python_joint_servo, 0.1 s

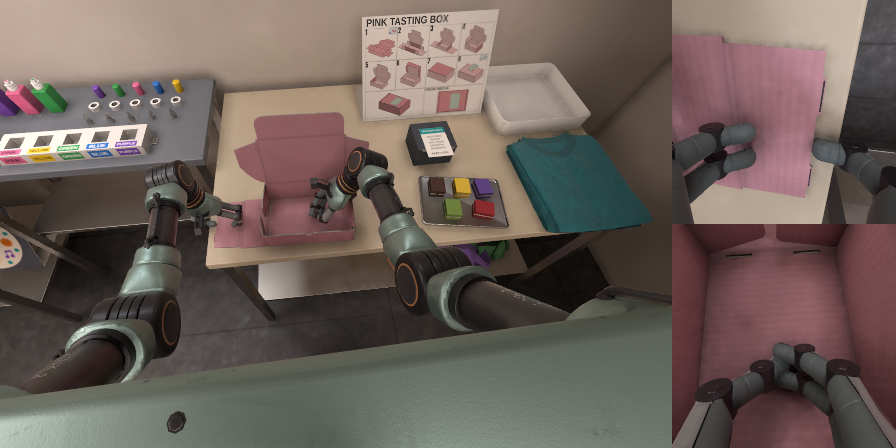R joints 30 -11 51 24 -76 3, 565 -9 18, 4 54 -84, 100 -6 1, 0, tips 0 -4 143, 12 -2 144, -12 -3 138. L joints 27 6 60 16 -83 -97, 571 245 5, 8 -18 -98, 6 98 -18, 44, tips 0 31 130, 12 -30 131, -12 -30 130. Torso joints 803. Base. Camera 114 -7 747, 49 -6 -87, -13 -99 0
right.servo_j([0.517, -0.188, 0.884, 0.410, -1.329, 0.058])
right.gripper.move(0.000)
right.move_thumb(0.000, -0.004, 0.143)
right.move_index(0.012, -0.002, 0.144)
right.move_middle(-0.012, -0.003, 0.138)
left.servo_j([0.468, 0.098, 1.048, 0.275, -1.448, -1.690])
left.gripper.move(0.044)
left.move_thumb(0.000, 0.031, 0.130)
left.move_index(0.012, -0.030, 0.131)
left.move_middle(-0.012, -0.030, 0.130)
torso.move(0.803)
base.move(0.000, 0.000, 0.000)

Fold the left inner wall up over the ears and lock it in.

right.servo_j([0.521, -0.179, 0.819, 0.417, -1.290, 0.037])
right.move_thumb(0.000, 0.018, 0.129)
right.move_index(0.012, -0.018, 0.134)
right.move_middle(-0.012, -0.012, 0.136)
left.servo_j([0.471, 0.081, 1.043, 0.258, -1.445, -1.681])
left.gripper.move(0.045)
left.move_index(0.012, -0.031, 0.131)
torso.move(0.802)
